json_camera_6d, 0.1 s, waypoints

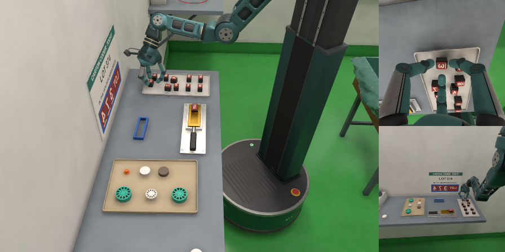R -159 -198 1383, 0 72 70, 62 -54 56, 35, tips 0 -26 152, 22 13 153, -22 13 153. Base. Camera 857, 0 -72 -70
{"arm": {"position": [-0.159, -0.198, 1.383], "rotation": [-0.781, -0.433, 0.450, 0.624, -0.544, 0.560], "gripper": 0.035, "thumb": [0.000, -0.026, 0.152], "index": [0.022, 0.013, 0.153], "middle": [-0.022, 0.013, 0.153]}, "base": [0.000, 0.000, 0.000]}

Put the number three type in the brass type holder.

{"arm": {"position": [-0.159, -0.190, 1.391], "rotation": [-0.782, -0.435, 0.447, 0.624, -0.543, 0.562], "gripper": 0.035, "thumb": [0.000, -0.027, 0.153], "index": [0.023, 0.013, 0.153], "middle": [-0.023, 0.013, 0.153]}, "base": [0.000, 0.000, -0.001]}
